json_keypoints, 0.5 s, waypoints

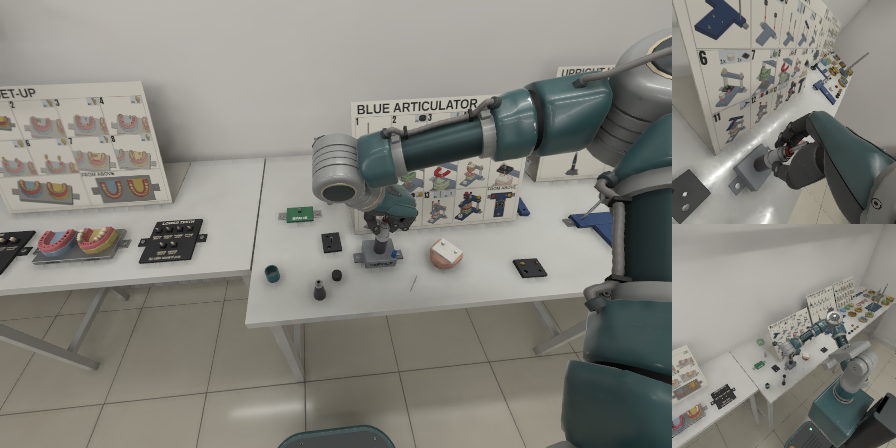R 470 -142 110, 2 -4 -100, 34 -94 5, 16, tips 15 30 124, 24 61 125, 6 60 125, -10 43 56, -22 42 51. Base. Head -6 49. Camera 131 -10 520, 65 -6 -75, -10 -100 0
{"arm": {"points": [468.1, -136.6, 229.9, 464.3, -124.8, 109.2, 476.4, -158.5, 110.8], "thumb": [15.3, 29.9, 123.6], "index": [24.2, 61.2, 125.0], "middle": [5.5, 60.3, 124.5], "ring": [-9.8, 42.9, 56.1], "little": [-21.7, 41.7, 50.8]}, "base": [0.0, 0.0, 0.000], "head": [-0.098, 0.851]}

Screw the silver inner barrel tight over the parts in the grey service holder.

{"arm": {"points": [468.2, -137.3, 230.4, 461.4, -123.4, 109.4, 481.0, -161.5, 111.6], "thumb": [15.6, 25.7, 123.9], "index": [24.4, 65.6, 125.1], "middle": [5.5, 64.5, 125.0], "ring": [-10.0, 42.7, 56.0], "little": [-21.0, 40.8, 51.5]}, "base": [0.0, -0.1, 0.000]}
